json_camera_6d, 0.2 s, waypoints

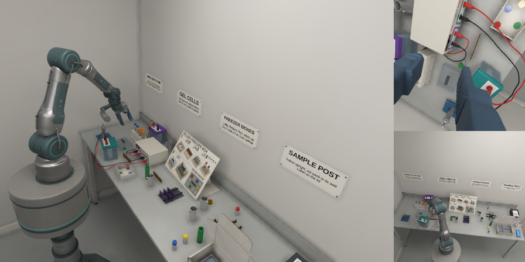R -501 -55 1650, 6 71 70, -74 50 -45, 50. Base. Camera 1920, 8 -89 -45
{"arm": {"position": [-0.501, -0.055, 1.650], "rotation": [0.667, 0.490, -0.561, -0.742, 0.499, -0.447], "gripper": 0.050}, "base": [0.000, 0.000, 0.000]}

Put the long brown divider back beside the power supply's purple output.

{"done": true}
